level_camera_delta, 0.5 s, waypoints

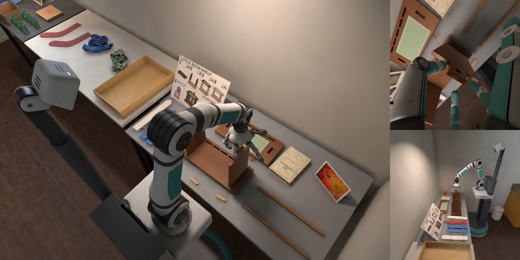R 110 1049 683, 2 100 1, -87 2 -49, 65, tips 0 -41 147, 112 -36 129, 24 33 147, -24 32 146, -112 -37 129. Base. Camera 1365, -7 79 60, 100 9 0

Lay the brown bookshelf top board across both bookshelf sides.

R500457499508500493499t500500500i500500500m500500500r500500500l500500500 B500500500
